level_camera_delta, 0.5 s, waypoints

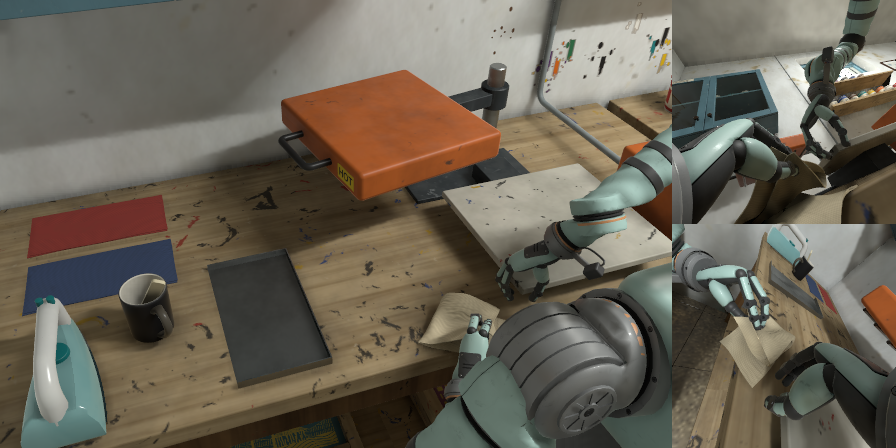R 316 773 793, 6 100 -2, -96 7 27, 24, tips 13 21 104, 18 57 106, 4 58 105. L 241 782 727, 36 25 90, 13 94 -31, 0, tips 13 -32 105, 18 -44 106, 3 -44 106. Camera 832, -1 61 79, 100 1 0

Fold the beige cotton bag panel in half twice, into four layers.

R500500500500500500501t500500500i500500500m500500500 L502500497503510500500t501488496i499508497m500504498
